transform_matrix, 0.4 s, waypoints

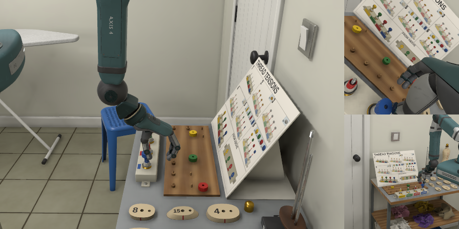R 487 -74 78, 0 0 -100, 98 -20 0, 39, tips 10 20 124, 21 74 125, 5 74 125. Camera 329 -836 615, 22 86 -46, 97 -25 0
matrix: 0.201 0.980 0.001 0.487 0.980 -0.201 -0.001 -0.074 -0.001 0.001 -1.000 0.078; gripper: 0.039; thumb: 0.010 0.020 0.124; index: 0.021 0.074 0.125; middle: 0.005 0.074 0.125

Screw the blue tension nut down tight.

matrix: 0.209 0.978 0.002 0.474 0.978 -0.209 -0.001 -0.072 0.000 0.002 -1.000 0.077; gripper: 0.049; thumb: 0.020 0.011 0.125; middle: 0.005 0.075 0.125
